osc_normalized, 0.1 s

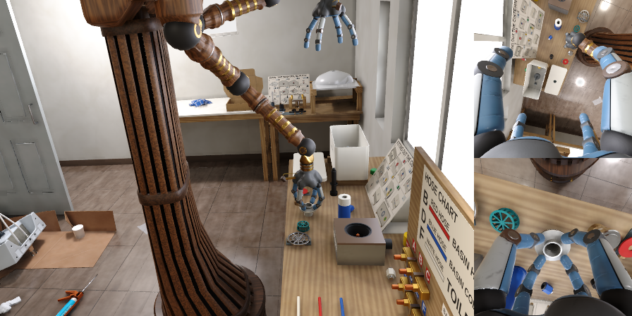R 532 -63 58, 0 0 -100, 69 72 0, 53, tips 0 -36 179, 36 0 178, 0 36 179, -36 0 179. L 674 58 755, 2 -2 -100, -65 -76 0, 195, tips 0 110 179, 110 0 179, 0 -110 179, -110 0 179. Base. Camera 201 -1575 952, 2 92 -38, 99 -6 -10

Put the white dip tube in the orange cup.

[0.000, 0.000, 0.000, 0.000, 0.000, 0.000, 0.49, 0.000, 0.019, 0.000, -0.013, 0.000, 0.000, 0.000, -0.014, -0.001, 0.014, -0.001, 0.000, 0.002, 0.001, -0.001, 0.000, 0.000, 0.000, -1.00, 0.000, 0.000, 0.000, 0.000, 0.000, 0.000, 0.000, 0.000, 0.000, 0.000, 0.000, 0.000, 0.000, 0.000, 0.000]
